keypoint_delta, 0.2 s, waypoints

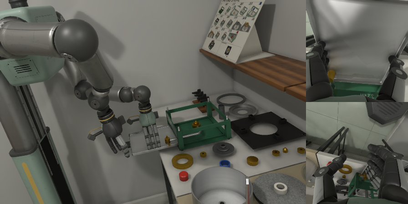R -213 531 827, 17 99 3, -52 6 85, 52, tips 0 -36 145, 23 34 147, 0 34 147, -23 34 147. L -113 617 1027, 0 100 -3, -18 3 98, 126, tips 0 87 137, 23 -80 143, 0 -80 143, -23 -80 143. Base. Camera 1448, -7 38 92, 99 17 0

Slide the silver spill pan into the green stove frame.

R500501502498500504504500497t500500500i500500499m500500499r500500499 L513503501501500501500500501t500516487i500489494m500489494r500489494 B500500500
